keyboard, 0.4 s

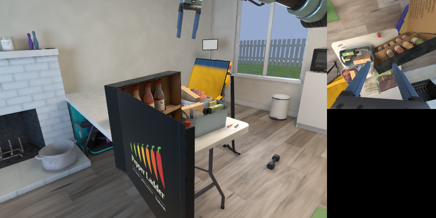R 98 -17 902, -14 98 10, -94 -10 -33, 60. Camera 1271, -1 33 95, 100 5 0

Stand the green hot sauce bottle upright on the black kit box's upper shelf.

> a24 f51 s13 i2 e23 j12
